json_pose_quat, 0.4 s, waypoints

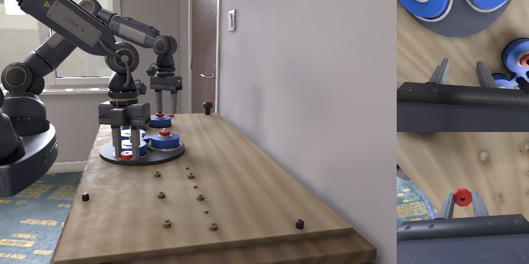R 422 -296 97, 0 -1 -100, 92 -38 0, 33. L 556 100 119, 0 0 -100, -72 69 0, 53. Base. Camera 448 -1061 358, 18 95 -27, 98 -19 0
{"right": {"position": [0.422, -0.296, 0.097], "rotation": [0.003, 0.831, 0.557, -0.001], "gripper": 0.033}, "left": {"position": [0.556, 0.100, 0.119], "rotation": [0.000, -0.394, 0.919, -0.002], "gripper": 0.053}, "base": [0.000, 0.000, 0.000]}

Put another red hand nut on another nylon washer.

{"right": {"position": [0.424, -0.164, 0.138], "rotation": [0.002, 0.689, 0.725, 0.001], "gripper": 0.000}, "left": {"position": [0.578, 0.250, 0.111], "rotation": [0.001, -0.521, 0.854, 0.000]}}
